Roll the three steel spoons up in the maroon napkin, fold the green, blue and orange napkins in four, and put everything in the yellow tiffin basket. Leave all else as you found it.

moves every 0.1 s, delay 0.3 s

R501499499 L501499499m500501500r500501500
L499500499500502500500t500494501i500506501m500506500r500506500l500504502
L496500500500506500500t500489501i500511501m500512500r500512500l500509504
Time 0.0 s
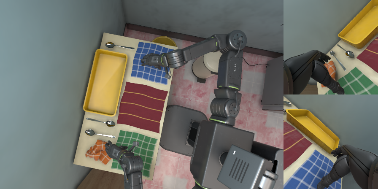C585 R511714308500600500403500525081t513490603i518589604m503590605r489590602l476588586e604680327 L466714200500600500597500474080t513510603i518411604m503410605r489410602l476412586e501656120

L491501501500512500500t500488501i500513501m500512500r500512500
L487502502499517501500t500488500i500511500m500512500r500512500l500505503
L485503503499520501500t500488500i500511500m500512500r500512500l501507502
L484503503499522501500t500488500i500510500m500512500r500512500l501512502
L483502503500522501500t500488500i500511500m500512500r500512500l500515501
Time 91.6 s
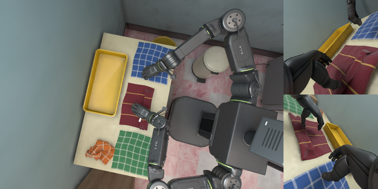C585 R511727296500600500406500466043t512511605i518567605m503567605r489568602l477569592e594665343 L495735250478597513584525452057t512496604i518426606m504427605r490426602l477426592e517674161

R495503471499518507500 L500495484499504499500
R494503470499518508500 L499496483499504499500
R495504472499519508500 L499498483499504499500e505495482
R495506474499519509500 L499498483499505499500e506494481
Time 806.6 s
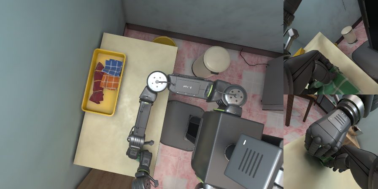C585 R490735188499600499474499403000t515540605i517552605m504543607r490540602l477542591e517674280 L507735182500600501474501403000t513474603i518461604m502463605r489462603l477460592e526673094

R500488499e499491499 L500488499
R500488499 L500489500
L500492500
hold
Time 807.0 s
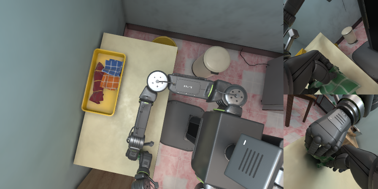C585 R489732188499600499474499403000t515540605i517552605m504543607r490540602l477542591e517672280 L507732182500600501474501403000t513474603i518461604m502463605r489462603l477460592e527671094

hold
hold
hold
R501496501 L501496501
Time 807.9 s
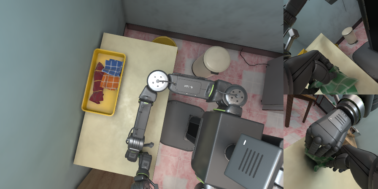C585 R489728187499600499474499403000t515540605i517552605m504543607r490540602l477542591e516669280 L506728182500600501474501403000t513474603i518461604m503463605r489462603l477460592e527670093

R499482504 L499482504
R500482504 L500482503
R500483503 L500484503
R500485503 L500485503
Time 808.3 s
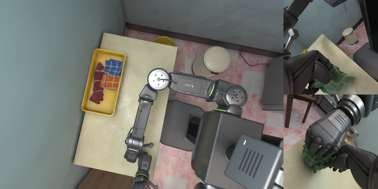C585 R488722188499600499474499403000t515540605i517552605m504543607r490540602l477542591e517667281 L506722183500600501474501403000t513474603i518461604m503463605r489462603l477460592e527669093

R500488502 L500489503
R500491502 L500491502
hold
hold
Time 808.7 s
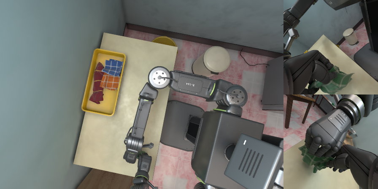C585 R488718189499600499474499403000t515540605i517552605m504543607r490540602l477542591e517664282 L505718183500600501474501403000t513474603i518461604m503463605r489462603l477460592e526669094

hold
hold
hold
hold
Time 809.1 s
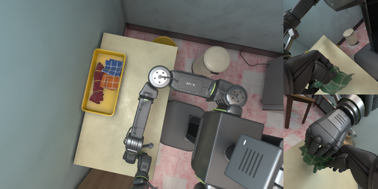C585 R487716189499600499474499403000t515540605i517552605m504543607r490540602l477542591e517664282 L505716184500600501474501403000t513474603i518461604m503463605r489462603l477460592e526668094

R498497504 L498497504
R495494507 L494495508499499500500
R490491512 L490492513
R486490516499499500500 L487490516
R484488518 L485488518e478499514
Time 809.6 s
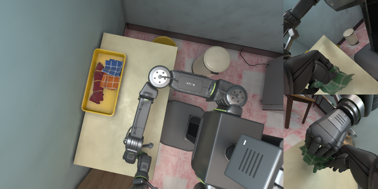C585 R487715190499600499474499403000t515540605i517552605m504543607r490540602l477542591e517664282 L505715184500600501474501403000t513474603i518461604m503463605r489462603l477460592e526668094

R483487518 L484487519500499500500
R484487518500499500500e503497507 L483487519
R484487518 L484487519499499501500
R484487519500499500500 L484487519499499501500
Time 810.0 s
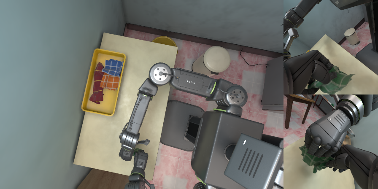C585 R482712194500600498475498403000t515540605i517552605m504543607r490540602l477542591e518664285 L500712189500600500475500403000t513474603i518461604m503463605r489462603l477460592e520669098

R483487519 L484487519
R483488518500499500500 L483487519
R484488518 L484488518499499500500
R485489516500499501500 L485488517
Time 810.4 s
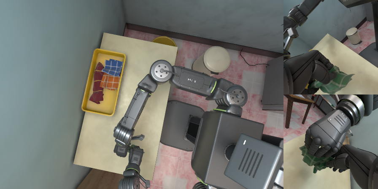C585 R477708200500600498476498403000t515540605i517552605m504543607r490540602l477542591e518663287 L494708195500600499476499403000t513474603i518461604m503463605r489462603l477460592e513668103

R487489515 L487489515
R490491512 L490491512500499501500
R493493509 L493494510
L497496506500499501500
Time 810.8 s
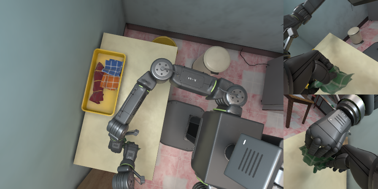C585 R471704205500600498477498403000t515540605i517552605m504543607r490540602l477542591e519663289 L489704200500600498477498403000t513474603i518461604m503463605r489462603l477460592e507668109

R499498503
hold
hold
hold
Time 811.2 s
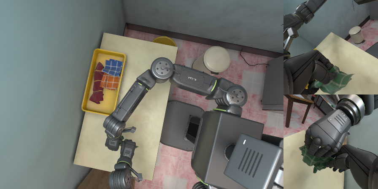C585 R468703208499600498477498403000t515540605i517552605m504543607r490540602l477542591e519663289 L486703203500600498478498403000t513474603i518461604m503463605r489462603l477460592e504667113

B501499500
B509494500
B522485500
B534477500
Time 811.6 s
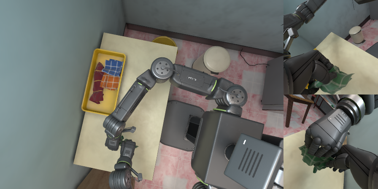C585 R468703208499600498477498403000t515540605i517552605m504543607r490540602l477542591e519663289 L486703203499600498478498403000t513474603i518461604m503463605r489462603l477460592e503667113

R497501506499499499500 B541472500
B540473500
R502499499 B533478500
B519487500
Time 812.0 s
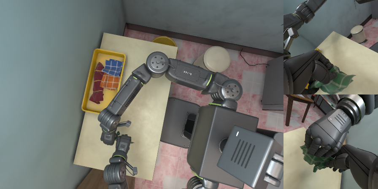C585 R461702217499600498477498403000t515540605i517552605m504543607r490540602l477542591e513663296 L479702212499600499478498402000t513474603i518461604m503463605r489462603l477460592e497667120

hold
hold
hold
hold
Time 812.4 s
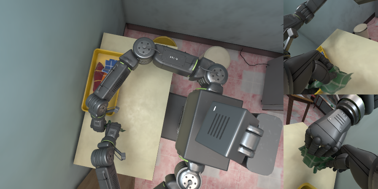C585 R451703229500600498478498402000t515540605i517552605m504543607r490540602l477542591e502663309 L469703224500600498478498403000t513474603i518461604m503463605r489462603l477460592e487667132

hold
hold
hold
hold
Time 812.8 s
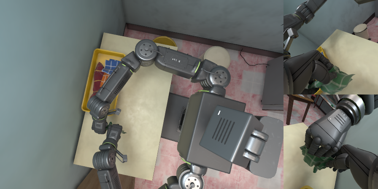C585 R452702227500600498478498402000t515540605i517552605m504543607r490540602l477542591e503663308 L470702222499600498478498402000t513474603i518461604m503463605r489462603l477460592e487667132

hold
hold
hold
hold
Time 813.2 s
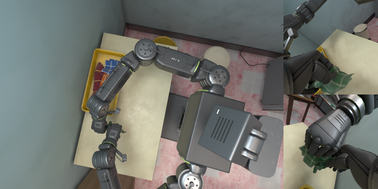C585 R452703227500600498478498402000t515540605i517552605m504543607r490540602l477542591e502663308 L470702222499600498478498403000t513474603i518461604m503463605r489462603l477460592e487667132

hold
R499499504 L499499504
R495499508 L495499508
R490499514 L490499514
R486499518 L486499518
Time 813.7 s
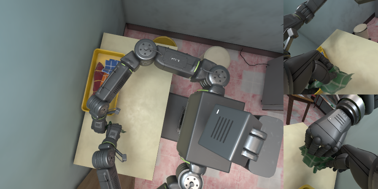C585 R452703228500600498478498402000t515540605i517552605m504543607r490540602l477542591e502663308 L470703223499600498478498403000t513474603i518461604m503463605r489462603l477460592e487667132

R484499520 L484499521499499500500
R483499521 L483499522
R483499521500499500500 L483500522
R483499522 L483500522500499501500
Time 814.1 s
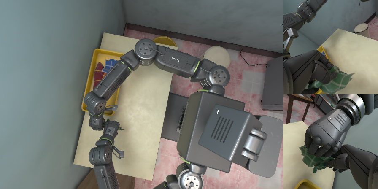C585 R449703231500600498478498402000t515540605i517552605m504543607r490540602l477542591e503664309 L467702226500600498478498403000t513474603i518461604m503463605r489462603l477460592e484668136

R483499522499499501500 L483500521
R483500521 L483500521
R483501521 L483500522
R483501521 L483500522
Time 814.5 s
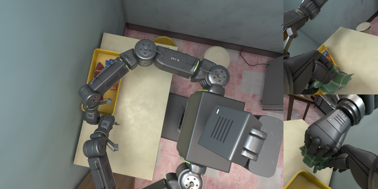C585 R442702238500600498479498402000t515540605i517552605m504543607r490540602l477542591e503665309 L460703234500600497479497402000t513474603i518461604m503463605r489462603l477460592e480668143

R483501521 L483501522499499501500
R483502521 L484502521e490497527
R484504521500499500500 L484505521
R485507520 L485507520
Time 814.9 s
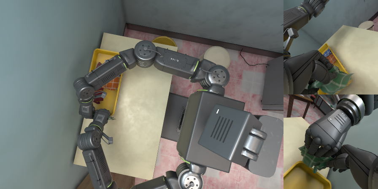C585 R436703245499600497479497402000t515540605i517552605m504543607r490540602l477542591e502666308 L454703241500600497479497402000t513474603i518461604m503463605r489462603l477460592e476668151

R488513517499499501500 L487512517
R491518513 L491517514499499501500
R496520509499500501500 L495520509
R499519505e499507496 L499520505
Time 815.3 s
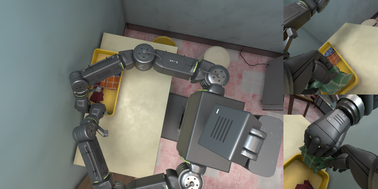C585 R430704252500600496480496402000t515540605i517552605m504543607r490540602l477542591e501667304 L448705247499600496480496402000t513474603i518461604m503463605r489462603l477460592e473668159

R501516502 L501517502499500500500
R502512501 L501512500
R502507500 L501507500
hold
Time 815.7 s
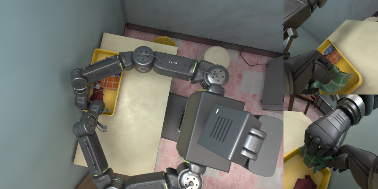C585 R428711255499600495481495402000t515540605i517552605m504543607r490540602l477542591e501670303 L446711250499600495480495402000t513474603i518461604m503463605r489462603l477460592e472670163

hold
hold
hold
hold
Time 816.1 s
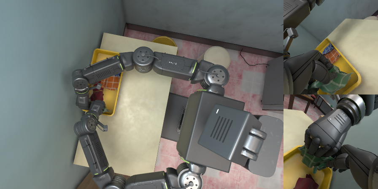C585 R428714255499600495480495402000t515540605i517552605m504543607r490540602l477542591e501671303 L446714250499600495480495402000t513474603i518461604m503463605r489462603l477460592e472672164

hold
hold
R503499500
hold
hold
R502499500499500500500
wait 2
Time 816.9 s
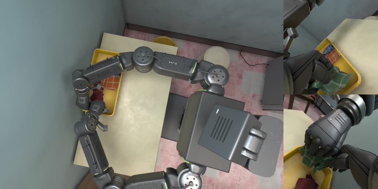C585 R428714254499600495480495402000t515540605i517552605m504543607r490540602l477542591e501671303 L446714250499600495480495402000t513474603i518461604m503463605r489462603l477460592e472672164

R502501498 L502502499
R502504496 L502504498499500501500
R502507493499500500500 L502508496498500501500
R502509491498500501500 L502510495
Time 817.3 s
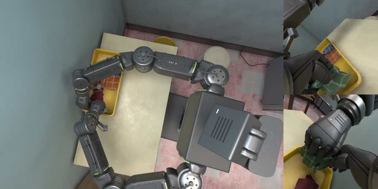C585 R428714254499600495480494402000t515540605i517552605m504543607r490540602l477542591e501671303 L446714250499600495480495402000t513474603i518461604m503463605r489462603l477460592e472672164

R502511490497500501500 L503512495497500501500
R503512491497500501500 L503513496497500501500
R504513494496500501500 L504513498496500501500
R504514498495500501500 L504513501495500501500
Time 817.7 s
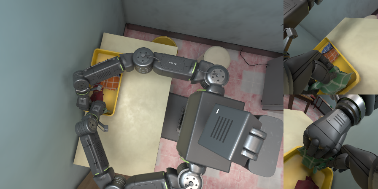C585 R428715253499600494480494402000t515540605i517552605m504543607r490540602l477542591e501672302 L446715249499600494480493402000t513474603i518461604m503463605r489462603l477460592e472673163

R505513504494500501500 L505512505494500501500
R506511509493500501500 L505510509494500501500
R506509513493500502500 L506508512494500501500
R506506515494500502500 L505506513494500502500e496495520
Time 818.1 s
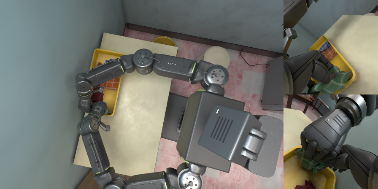C585 R429720250498599490480489402000t515540605i517552605m504543607r490540602l477542591e501676302 L447720248498599489480489403000t513474603i518461604m503463605r489462603l477460592e472674163

R506505516494500501500 L506505514494500502500
R506504516495500501500 L505505514494500502500
R506504516494500501500 L505505514495500501500
R506504516495500501500 L505505513495500501500
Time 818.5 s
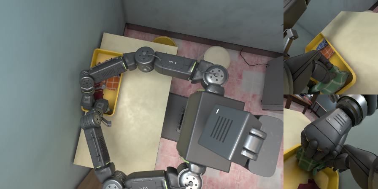C585 R430723252497598483481483403000t515540605i517552605m504543607r490540602l477542591e504681307 L448723250497599484480483403000t513474603i518461604m503463605r489462603l477460592e471674168

R505504515495500501500 L504504512495500501500
R505503513496500501500 L504503511495500501500
R504502510496500501500 L503503508496500501500
R504501507 L503502506
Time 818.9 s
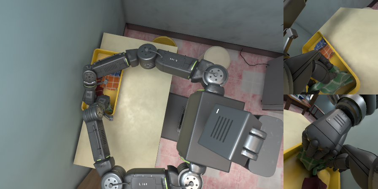C585 R431725258495597476481476405000t515540605i517552605m504543606r490540602l477542591e506684311 L449725255495597476481476405000t513474603i518461604m503463605r489462603l477460592e471672175

R503501504 L502501504499500501500
L502500502
hold
hold
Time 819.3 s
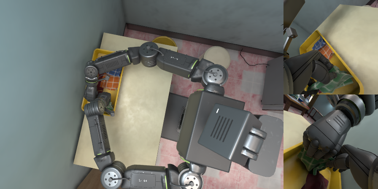C585 R432726262494596472481472406000t515540605i517552605m504543606r490540602l477542591e508686314 L450726258495596472481471406000t513474603i518461604m503463605r489462603l477460592e470672179

hold
hold
L501499499
L501499498
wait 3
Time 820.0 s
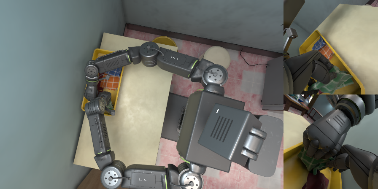C585 R432726262494596471481471406000t515540605i517552605m504543606r490540602l477542591e508686314 L450727259494596472481471406000t513474603i518461604m503463605r489462603l477460592e470672180

hold
R502500502499500500500 L502500502499500500500
R502502504498500500500 L502502504498500500500
R503504507497500501500 L503503507497500500500
R504505509497500501500 L503504509496500501500
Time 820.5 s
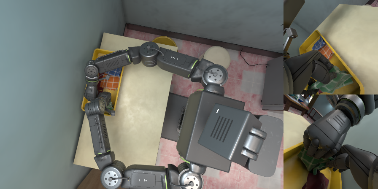C585 R432726262494596471481471406000t515540605i517552605m504543606r490540602l477542591e508686314 L450727259494596472481471406000t513474603i518461604m503463605r489462603l477460592e470672180

R504506510496500501500 L504505511496500501500
R505506511496500501500 L504505511496500502500
R504506511496500501500e504503503 L504505511496500501500
R504506512496500501500 L504505510496500501500
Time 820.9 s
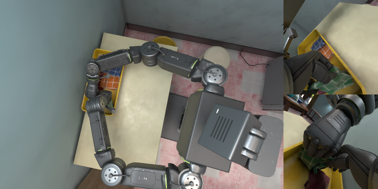C585 R433728265494595469481468407000t515540605i517552605m504543606r490540602l477542591e509687315 L451728261494595468481468407000t513474603i518461604m503463605r489462603l477460592e470672183

R504506512496500501500 L504506511496500501500
R504506511496500501500 L504506511496500501500
R504505510496500501500 L503505510496500501500e503497519
R504504509496500501500 L503504508496500501500e503494516
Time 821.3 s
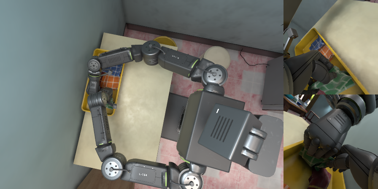C585 R434730268493593464482463409000t515540605i517553605m504543606r490540602l477542591e511689317 L452730264493593464482463409000t513474604i518461604m503463605r489462603l477460592e471672188

R503503507 L502503506e502493514
R503502505498500500500 L502503504498500501500e502494510
R502501503
L501500501
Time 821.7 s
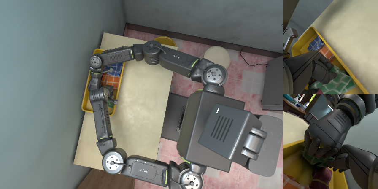C585 R434732272492591460482459411000t515540605i517553605m504543606r490540602l477542591e512691318 L452731267492591460482459411000t513474604i518461604m503463605r489462603l477460592e472671194

hold
hold
hold
hold
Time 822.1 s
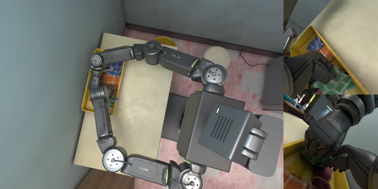C585 R435732273492591459482458411000t515540605i517553605m504543606r490540602l477542591e513691318 L453732268492591458482458411000t513474604i518461604m503463605r489462603l477460592e472670197

hold
R501499498
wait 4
R502500500499500501500 L502501500499500500500
R502502502498500501500 L502503502498500500500
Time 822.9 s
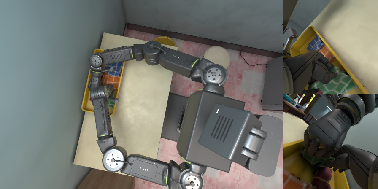C585 R434732273492591459482458411000t515540605i517553605m504543606r490540602l477542591e512691318 L453732269491591458482458411000t513474604i518461604m503463605r489462603l477460592e472670197

R502504504497500501500 L502507504497500501500
R502505505496500501500 L502509506496500501500
R503505505495500501500 L502510507496500501500
R504506505495500501500 L503511507495500501500
R504506505495500501500 L503511506495500501500
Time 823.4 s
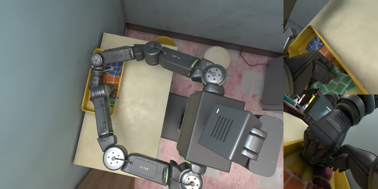C585 R435733273491590457482456412000t515540605i517553605m504543606r490540602l477542591e513692318 L453734269491590456482456412000t513474604i518461604m503463605r489462603l477460592e472670198

R503507505495500501500 L503511505495500502500
R503506504495500501500 L502510504495500502500
R503505503496500501500 L502509504496500501500
R503504502497500501500 L501508503497500501500
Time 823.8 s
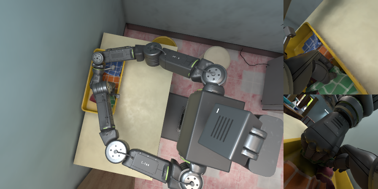C585 R435735275490587452483451415000t515540605i517553605m504543606r490540602l477542591e513694317 L453737272491587451483451415000t513474604i518461604m503463605r489462603l477460592e474672204

R503503502 L502506502498500501500
R502501501498500500500
R502500500499500500500
hold
